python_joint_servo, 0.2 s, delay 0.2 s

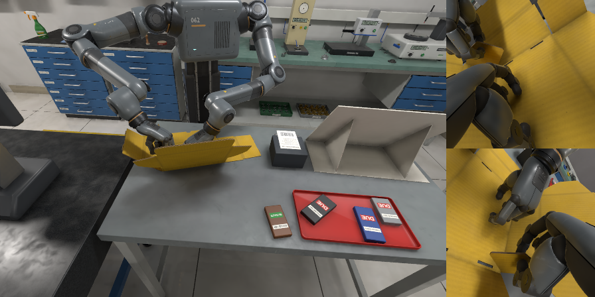R joints 15 81 -34 117 87 -37 -45, 515 -287 66, 26 -8 -96, 35 94 1, 0, tips 16 35 107, 24 51 109, 6 45 64, -13 42 57. L joints 45 14 -63 85 56 -55 -16, 487 -163 2, 0 -1 -100, -12 99 -1, 29, tips 17 -16 108, 27 -78 109, 6 -44 75, -13 -41 67. Torso joints 716. Base. Camera 1089 -255 584, -71 24 -66, 30 95 3
right.servo_j([0.257, 1.417, -0.600, 2.050, 1.519, -0.652, -0.791])
right.gripper.move(0.000)
right.move_thumb(0.016, 0.035, 0.107)
right.move_index(0.024, 0.051, 0.109)
right.move_middle(0.006, 0.045, 0.064)
right.move_ring(-0.013, 0.042, 0.057)
left.servo_j([0.788, 0.236, -1.094, 1.481, 0.971, -0.963, -0.285])
left.gripper.move(0.029)
left.move_thumb(0.017, -0.016, 0.108)
left.move_index(0.027, -0.078, 0.109)
left.move_middle(0.006, -0.044, 0.075)
left.move_ring(-0.013, -0.041, 0.067)
torso.move(0.716)
base.move(0.000, 0.000, 0.000)

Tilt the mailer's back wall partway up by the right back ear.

right.servo_j([0.332, 1.355, -0.612, 1.966, 1.541, -0.718, -0.825])
right.gripper.move(0.017)
right.move_thumb(0.017, 0.020, 0.107)
right.move_index(0.026, 0.069, 0.109)
right.move_middle(0.006, 0.045, 0.069)
right.move_ring(-0.013, 0.041, 0.062)
left.servo_j([0.783, 0.229, -1.104, 1.452, 0.970, -0.951, -0.297])
left.gripper.move(0.033)
left.move_thumb(0.017, -0.013, 0.110)
left.move_index(0.027, -0.081, 0.111)
left.move_middle(0.006, -0.044, 0.074)
